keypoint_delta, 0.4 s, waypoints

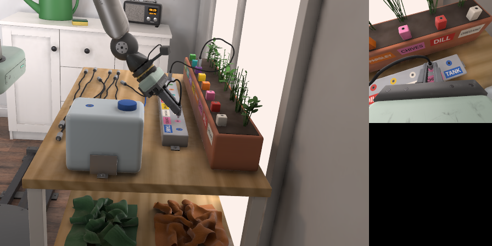R 15 394 1089, 71 70 -11, -15 0 -99, 13. Base. Camera 470, 4 37 93, 100 -10 0

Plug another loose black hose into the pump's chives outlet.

R501506498496502491500503516 B500500500
